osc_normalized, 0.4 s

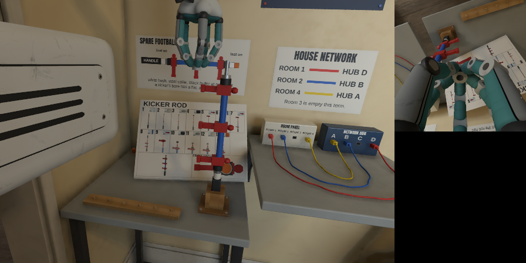R 539 -60 421, 0 0 -100, 89 45 0, 15, tips 0 -16 146, 15 -5 146, 9 12 147, -9 12 146, -16 -5 146. Base. Camera 15 -215 422, 92 25 -31, 28 -96 5

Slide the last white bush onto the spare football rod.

[0.202, -0.354, 0.300, 0.000, 0.000, 0.000, 1.00, 0.000, 0.000, 0.000, 0.000, 0.000, 0.000, 0.000, 0.000, 0.000, 0.000, 0.000, 0.000, 0.000, 0.000, 0.000, 0.000, 0.000, 0.000]
